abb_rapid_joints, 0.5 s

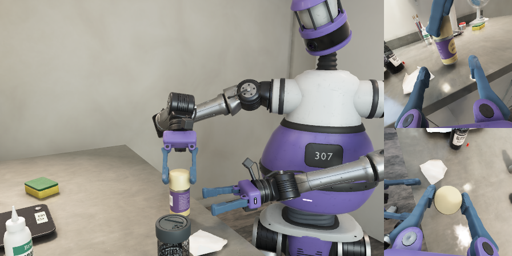R joints 28 67 -15 116 -113 76 16, 518 -383 122, 59 17 -79, 27 -96 0, 52. L joints 73 -11 -109 72 -38 -28 -58, 477 -307 50, 44 -89 -10, -89 -45 0, 84. Torso joints 256. Camera 1211 -152 415, -94 -27 -22, -27 96 0
T_ROB_R: MoveAbsJ [28.4,66.6,-15.2,115.8,-113.0,75.5,15.6], vmax, fine, tool0;
T_ROB_R: g_MoveTo 51.7;
T_ROB_L: MoveAbsJ [73.1,-11.1,-109.2,72.1,-38.3,-27.6,-57.6], vmax, fine, tool0;
T_ROB_L: g_MoveTo 84.3;
Set_torso [255.8];

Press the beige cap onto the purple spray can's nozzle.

T_ROB_R: MoveAbsJ [35.2,65.0,-16.6,96.2,-113.5,74.7,6.4], vmax, fine, tool0;
T_ROB_R: g_MoveTo 38.3;
T_ROB_L: MoveAbsJ [79.8,0.1,-110.9,93.5,-30.6,-35.8,-63.6], vmax, fine, tool0;
